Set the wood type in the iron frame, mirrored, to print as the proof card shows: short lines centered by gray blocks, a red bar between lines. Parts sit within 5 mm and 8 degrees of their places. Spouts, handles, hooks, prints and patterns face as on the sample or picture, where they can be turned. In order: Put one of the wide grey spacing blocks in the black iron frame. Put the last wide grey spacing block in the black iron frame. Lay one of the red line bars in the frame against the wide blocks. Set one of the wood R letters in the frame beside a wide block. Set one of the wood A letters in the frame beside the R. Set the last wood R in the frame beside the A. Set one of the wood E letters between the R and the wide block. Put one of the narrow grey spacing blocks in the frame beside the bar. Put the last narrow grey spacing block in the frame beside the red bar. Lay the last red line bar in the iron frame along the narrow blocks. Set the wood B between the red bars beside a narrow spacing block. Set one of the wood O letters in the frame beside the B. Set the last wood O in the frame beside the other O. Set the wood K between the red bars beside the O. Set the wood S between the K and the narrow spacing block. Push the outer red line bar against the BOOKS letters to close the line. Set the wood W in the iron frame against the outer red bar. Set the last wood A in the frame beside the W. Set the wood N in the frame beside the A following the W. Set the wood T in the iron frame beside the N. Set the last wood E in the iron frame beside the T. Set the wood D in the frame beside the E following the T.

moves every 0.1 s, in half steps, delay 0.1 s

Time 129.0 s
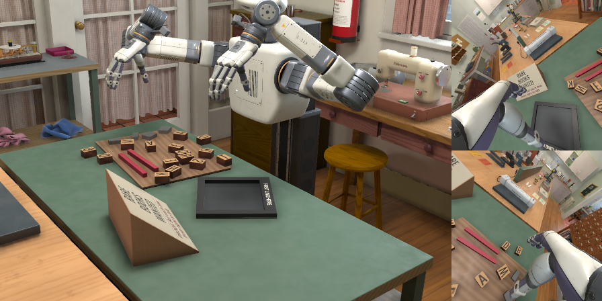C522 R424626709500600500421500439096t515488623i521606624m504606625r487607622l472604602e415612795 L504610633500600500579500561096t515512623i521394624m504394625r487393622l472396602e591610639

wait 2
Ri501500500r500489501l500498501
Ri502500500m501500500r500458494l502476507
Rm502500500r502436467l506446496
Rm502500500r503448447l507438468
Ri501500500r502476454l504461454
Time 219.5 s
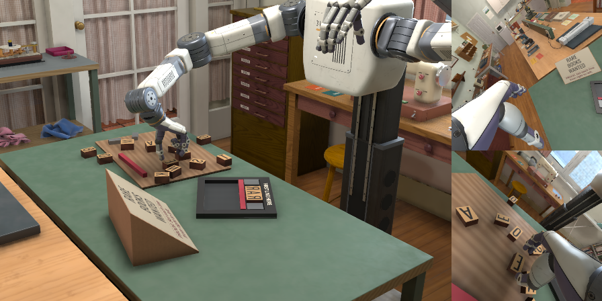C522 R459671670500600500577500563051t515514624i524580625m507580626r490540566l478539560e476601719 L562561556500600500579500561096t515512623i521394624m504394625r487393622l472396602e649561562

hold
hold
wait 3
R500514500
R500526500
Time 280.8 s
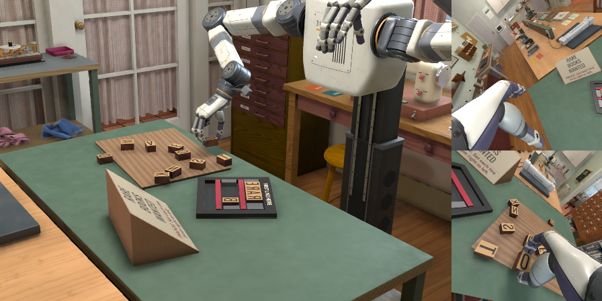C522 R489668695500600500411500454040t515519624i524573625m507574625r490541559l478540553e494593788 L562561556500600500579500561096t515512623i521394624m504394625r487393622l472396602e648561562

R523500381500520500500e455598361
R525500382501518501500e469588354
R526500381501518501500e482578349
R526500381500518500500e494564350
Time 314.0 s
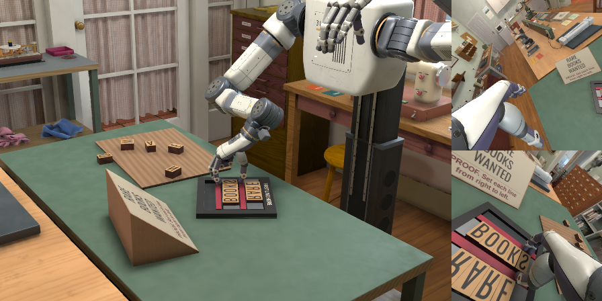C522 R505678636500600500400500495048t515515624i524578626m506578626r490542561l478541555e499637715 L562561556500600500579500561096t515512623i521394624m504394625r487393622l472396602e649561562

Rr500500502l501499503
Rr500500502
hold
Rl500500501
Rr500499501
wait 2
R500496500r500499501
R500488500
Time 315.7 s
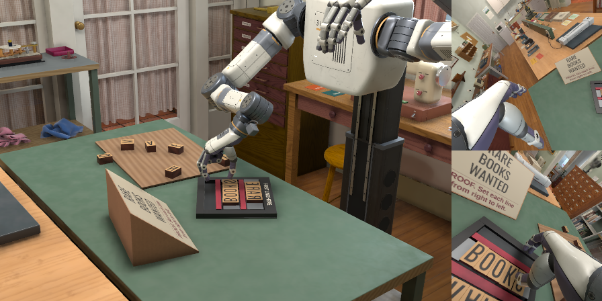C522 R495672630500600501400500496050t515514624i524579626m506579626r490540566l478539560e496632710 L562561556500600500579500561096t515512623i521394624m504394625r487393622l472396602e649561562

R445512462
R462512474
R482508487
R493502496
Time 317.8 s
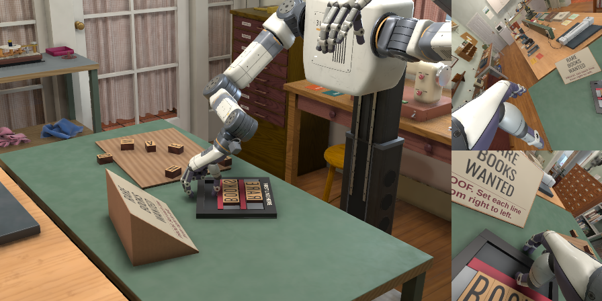C522 R487681621500600500400500498049t515515624i524579626m506579626r490540566l478539560e499633705 L562561556500600500579500561096t515512623i521394624m504394625r487393622l472396602e649561562

R511500499e499498499
R508500500t499499500
R500498500
R497498500
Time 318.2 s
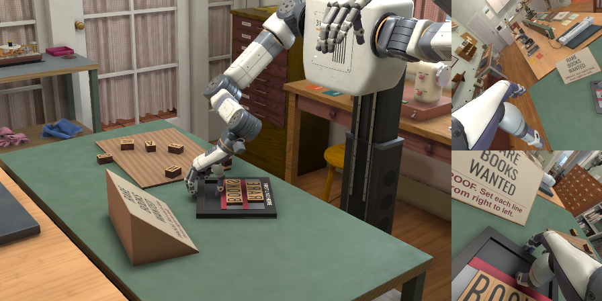C522 R489681621500600500400500498049t515516624i524580626m506580626r490540566l478539560e499633704 L562561556500600500579500561096t515512623i521394624m504394625r487393622l472396602e649561562

Rt499498500m500499499
Rt500499500
hold
hold
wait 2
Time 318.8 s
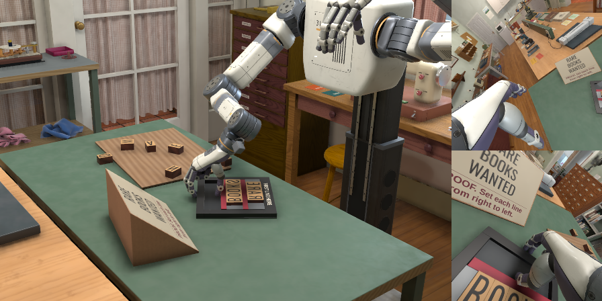C522 R488680621500600500400500498050t515514624i524579626m506579625r490540566l478539560e498633704 L562561556500600500579500561096t515512623i521394624m504394625r487393622l472396602e649561562

hold
R500488500
R500478500
R499466499
R499464501i500501500m500501501
R489468512
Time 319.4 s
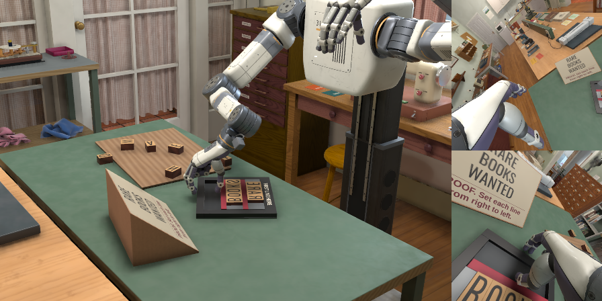C522 R488677621500600500400500498050t515514624i524579626m506579625r490540566l478539560e498632704 L562561556500600500579500561096t515512623i521394624m504394625r487393622l472396602e649561562

R478478528
R463486547e472490550
R451488564500498500500e466486569
R439490577500496500500e464484586
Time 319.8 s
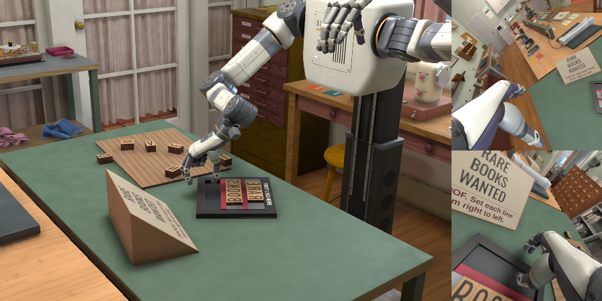C522 R483671628500600500400500498051t515514624i524580626m506580626r490540566l478539560e492629712 L562561556500600500579500561096t515512623i521394624m504394625r487393622l472396602e649561562

R433490587e467482597
R432494592500496500500e473480602
R429494592e478474603
R430496593500496500500e482472602
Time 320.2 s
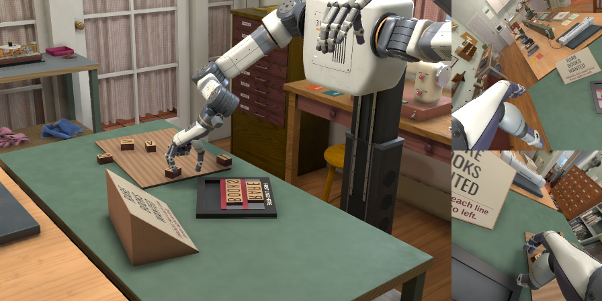C522 R470670645500600500400500495051t515514624i524580626m506580626r490540566l478539560e487625732 L562561556500600500579500561096t515512623i521394624m504394625r487393622l472396602e649561562

R427496593e487468601
R429496592500496500500e491464597
R429496592500496500500
R430498593500496500500
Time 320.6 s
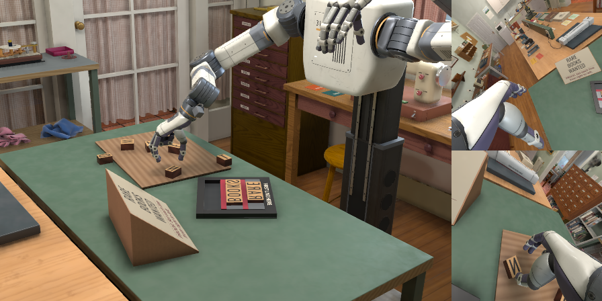C522 R456669663500600500400500493051t515514624i524580626m506580626r490540566l478539560e485619751 L562561556500600500579500561096t515512623i521394624m504394625r487393622l472396602e649561562

R429500592500496500500
R427502593
R427504593500496500500
R429504592e512452567
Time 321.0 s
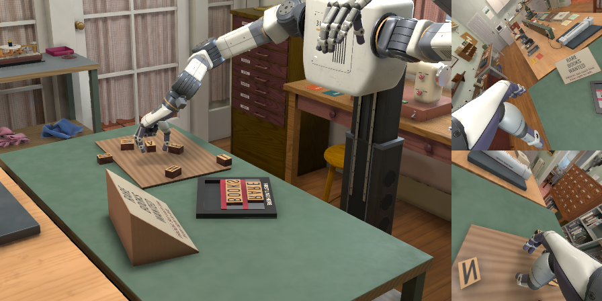C522 R444669679500600500400500490051t515514624i524580626m506580626r490540566l478539560e486613763 L562561556500600500579500561096t515512623i521394624m504394625r487393622l472396602e649561562

R427506593500496500500
R429506592
R432508592500496500500
R441506578
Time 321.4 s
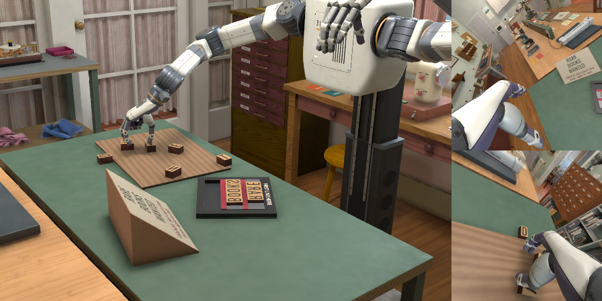C522 R430670697500600500401500488051t515514624i524580626m506580626r490540566l478539560e489604775 L562561556500600500579500561096t515512623i521394624m504394625r487393622l472396602e649561562

R451506564500498500500
R467504543
R476502530
R488500513
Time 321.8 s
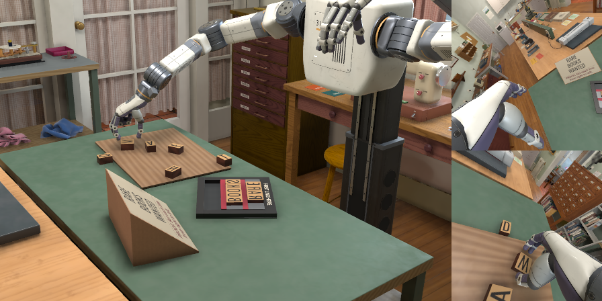C522 R420671710500600500401500486051t515514624i524580626m506580626r490540566l478539560e491600780 L562561556500600500579500561096t515512623i521394624m504394625r487393622l472396602e649561562

hold
hold
R500500500
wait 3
R500512500500498500500
R500524500
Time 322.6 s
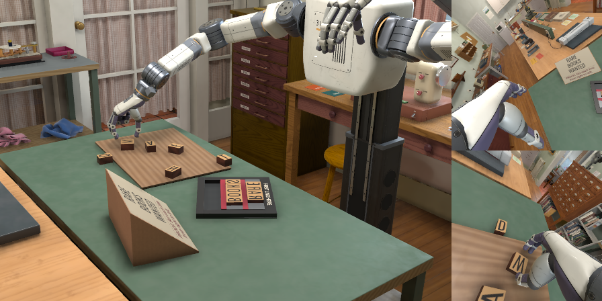C522 R418671712500600500401500486051t515514624i524580626m506580626r490540566l478539560e491600780 L562561556500600500579500561096t515512623i521394624m504394625r487393622l472396602e649561562

R500530500
R500528500t500505500i500495500m500494500
R500520500
R500510500t500505500i500495500m500494500
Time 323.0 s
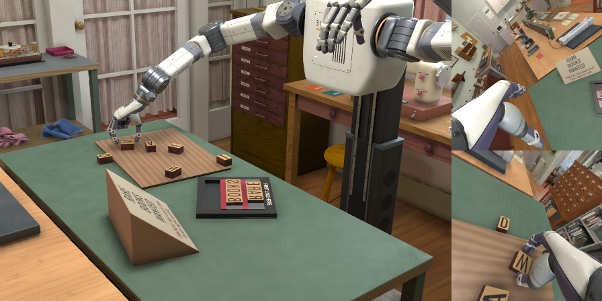C522 R418677712500600500401500485047t515516624i524578626m506577626r490540566l478539560e491603779 L562561556500600500579500561096t515512623i521394624m504394625r487393622l472396602e649561562

Rt500504500i500494500m500494500
Rt500499500i500494500m500499500
Rt500501500i500499500m500498499
Rt501506499i500499499m500497498r500500498l500500499
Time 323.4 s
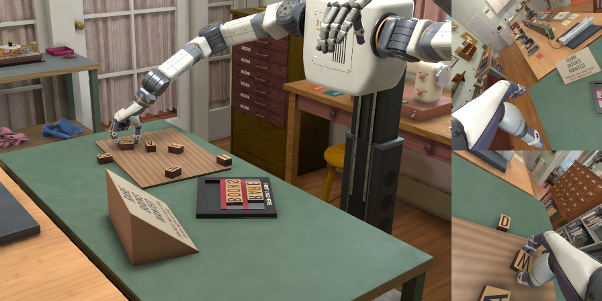C522 R418677712500600500401500485041t515517624i524573626m506573626r490540566l478539560e491603779 L562561556500600500579500561096t515512623i521394624m504394625r487393622l472396602e649561562

R500490500t501508499m500497499r500500497l501500497
R500478500t501508499i500498499
R500464500i500497500r500500497
R500462500t500506499m500496499r500500497l500500498
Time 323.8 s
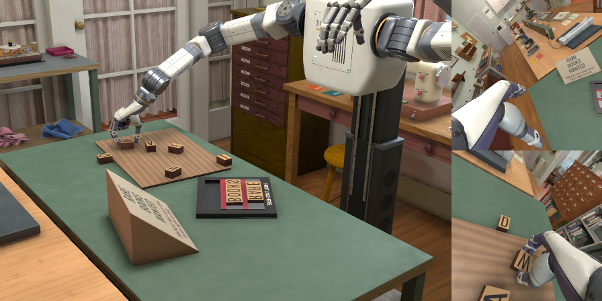C522 R418676712500600500401500485040t515518624i524574625m506573625r490540564l479539557e491602779 L562561556500600500579500561096t515512623i521394624m504394625r487393622l472396602e649561562

R500472500l500500498
Rr500501498l500501498
hold
hold
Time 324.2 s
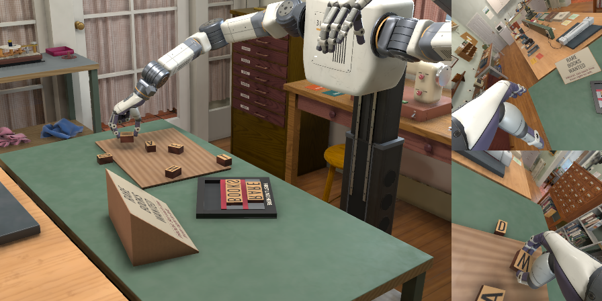C522 R418670712500600500401500485040t515518624i524573626m506573625r490540561l479540555e491600781 L562561556500600500579500561096t515512623i521394624m504394625r487393622l472396602e649561562

R509498487r500501498l500501499
R521494470
R537492447501502501500e491508484
R547492432500502503500
